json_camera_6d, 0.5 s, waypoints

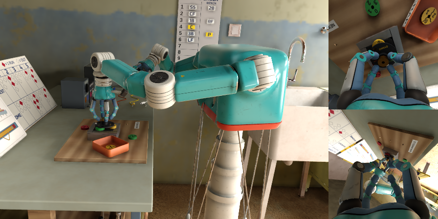R -136 -137 1295, -53 71 -47, 76 14 -63, 35, tips 0 -24 123, 24 0 123, 0 24 123, -24 0 123. L -231 30 1074, -3 96 28, 42 27 -87, 32, tips 0 22 123, 22 0 123, 0 -23 123, -22 0 123. Base. Camera 431, 5 -96 -28
{"right": {"position": [-0.136, -0.137, 1.295], "rotation": [0.379, 0.693, 0.613, 0.760, 0.145, -0.634], "gripper": 0.035, "thumb": [0.000, -0.024, 0.123], "index": [0.024, 0.000, 0.123], "middle": [0.000, 0.024, 0.123], "ring": [-0.024, 0.000, 0.123]}, "left": {"position": [-0.231, 0.030, 1.074], "rotation": [0.908, -0.087, 0.410, 0.418, 0.267, -0.868], "gripper": 0.032, "thumb": [0.000, 0.022, 0.123], "index": [0.022, 0.000, 0.123], "middle": [0.000, -0.023, 0.123], "ring": [-0.022, 0.000, 0.123]}, "base": [0.000, 0.000, 0.000]}

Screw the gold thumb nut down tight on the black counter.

{"right": {"position": [-0.136, -0.137, 1.294], "rotation": [0.374, 0.697, 0.612, 0.763, 0.144, -0.630], "gripper": 0.034, "thumb": [0.000, -0.023, 0.123], "index": [0.024, 0.000, 0.123], "middle": [0.000, 0.024, 0.123], "ring": [-0.024, 0.000, 0.123]}, "left": {"position": [-0.231, 0.031, 1.075], "rotation": [0.909, -0.086, 0.408, 0.416, 0.268, -0.869], "gripper": 0.020, "thumb": [0.000, 0.016, 0.123], "index": [0.017, 0.000, 0.123], "middle": [0.000, -0.017, 0.123], "ring": [-0.016, 0.000, 0.123]}, "base": [0.000, 0.000, -0.001]}
